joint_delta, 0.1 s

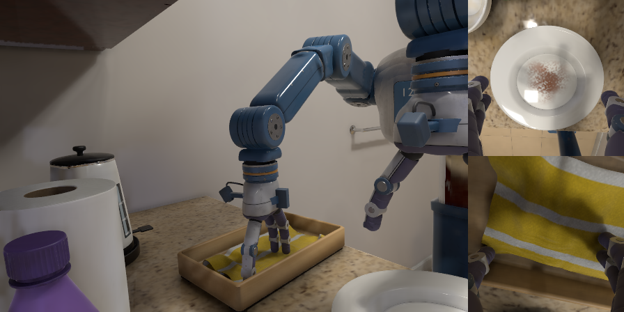R joints 108 -19 47 7 -60 169, 669 -41 39, -2 1 -100, -90 -43 1, 121, tips 0 -70 145, 12 68 147, -12 69 147. L joints 129 0 67 0 -61 90, 659 225 162, 0 0 -100, 0 -100 0, 126, tips 0 75 145, 12 -74 147, -12 -74 147. Torso joints 790. Camera 1006 357 302, -57 -81 -14, -81 58 -6

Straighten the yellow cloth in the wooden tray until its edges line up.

R494500492497499508505t500497499i500504499m500503499 L497500495500497500500
